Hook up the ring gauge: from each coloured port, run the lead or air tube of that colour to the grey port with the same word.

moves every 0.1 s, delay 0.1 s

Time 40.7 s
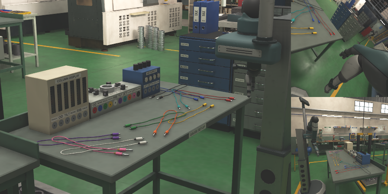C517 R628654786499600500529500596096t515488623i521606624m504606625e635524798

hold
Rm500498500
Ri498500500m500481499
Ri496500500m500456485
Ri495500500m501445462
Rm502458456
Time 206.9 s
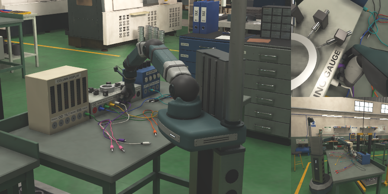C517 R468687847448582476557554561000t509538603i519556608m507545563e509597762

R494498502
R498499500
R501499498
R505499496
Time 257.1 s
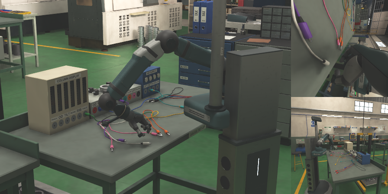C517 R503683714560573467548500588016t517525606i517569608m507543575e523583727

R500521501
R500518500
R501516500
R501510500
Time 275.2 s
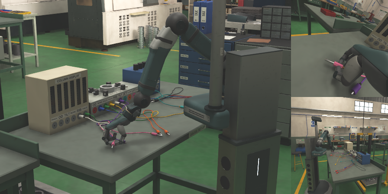C517 R465690706495594466401500514000t518535606i519555608m506544566e534564734

R500453502500501500500t501513492i503484490m500500497
R499450504t501509495i503488493
R500449506500501500500m500501498
R500448506500501500500
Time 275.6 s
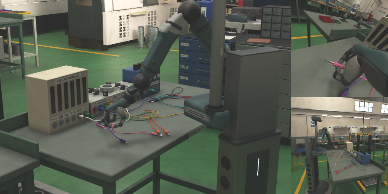C517 R465669707494594466401500515001t518534606i518556608m506544562e547553738

R499448506500501500500
R499447506500501500500
R500448507500502499500
R501448509
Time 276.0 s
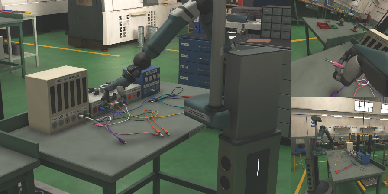C517 R465647710494594466401499517001t518534606i518555608m506545562e562544743

R508463512500502500500
R519489518500503500500
R525515519500503500500
R524534516500502500500
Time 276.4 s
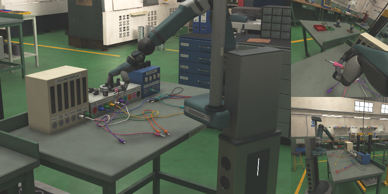C517 R470636716493594466402500521001t518534606i518555608m506545562e574540747

R522544513
R521548511500501500500
R522547511500502500500
R522546511
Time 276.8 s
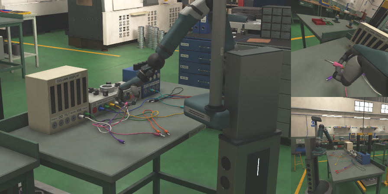C517 R480655721491594466403499523001t518534606i519555608m506545562e572540747

R522547511500502500500
R522547511
R519544510
R514540507500501499500
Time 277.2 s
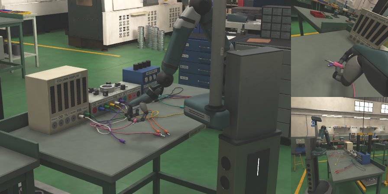C517 R490675726491594467403499525001t518534606i519555608m506545562e559545745

R509535504
R505530503
R502526502
R500524501
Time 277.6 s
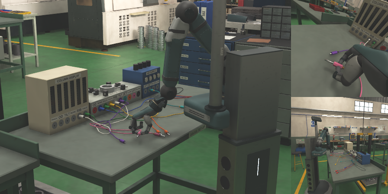C517 R493689727491594467404500526001t518534606i519555608m506545562e544553743

R499517500
R500508500
hold
hold
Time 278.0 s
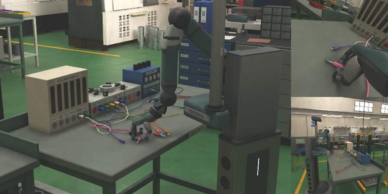C517 R493695727491594467404500526001t518534606i519555608m506545562e537560742

R500500501500500500500
hold
hold
R499500500
hold
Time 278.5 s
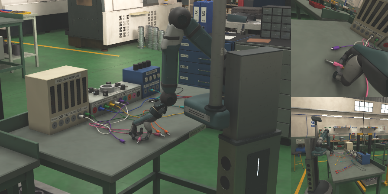C517 R493695727491594467404500526001t518534606i519555608m506545562e537560742

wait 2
Rt500505497i501493496
Rt500499500i500499500
R500499500t500498500i500502500
Rt500496500i500504499
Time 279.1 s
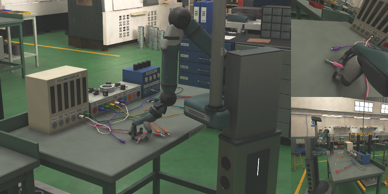C517 R493695727491594467404500526003t518533607i518556609m506545562e537560742

R499499500t499490499i499512499m500499503
R500497500t498489500i498514499m500499506
R500488501t499495500i499509500m500501507
R500479501t500501500i500502500m500501507
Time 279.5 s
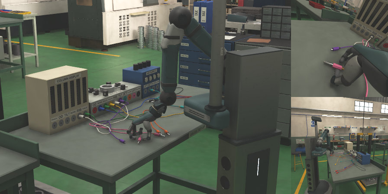C517 R493694727491594467404500526019t517523606i517569608m506544566e538559742

R501476500t500503500m500500506
R500477500
R500486500m500499503
hold
